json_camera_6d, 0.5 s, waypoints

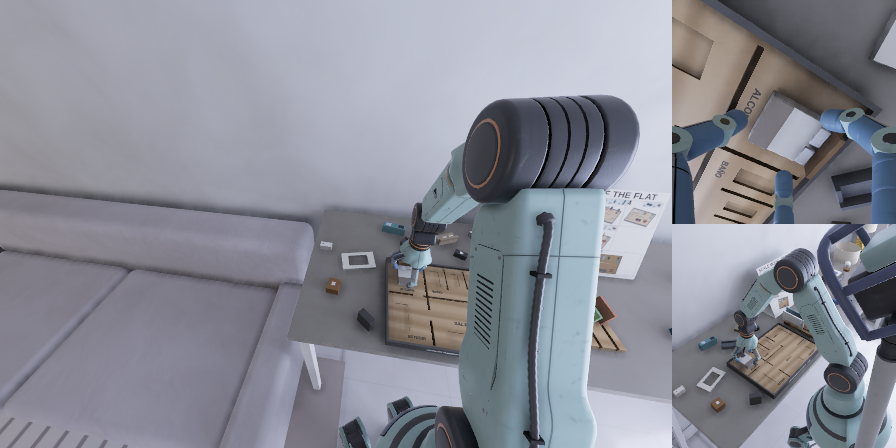R 240 162 748, 2 71 71, 14 -70 70, 73, tips 0 -44 146, 39 22 147, -39 22 147. Base. Camera 692, 0 -72 -69
{"arm": {"position": [0.240, 0.162, 0.748], "rotation": [-0.990, -0.084, 0.111, 0.138, -0.703, 0.697], "gripper": 0.073, "thumb": [0.000, -0.044, 0.146], "index": [0.039, 0.022, 0.147], "middle": [-0.039, 0.022, 0.147]}, "base": [0.000, 0.000, 0.000]}

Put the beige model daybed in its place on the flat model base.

{"arm": {"position": [0.274, 0.115, 0.755], "rotation": [-0.990, -0.084, 0.111, 0.138, -0.703, 0.697], "gripper": 0.064, "thumb": [0.000, -0.041, 0.147], "index": [0.035, 0.020, 0.146], "middle": [-0.035, 0.020, 0.147]}, "base": [-0.001, 0.000, 0.000]}
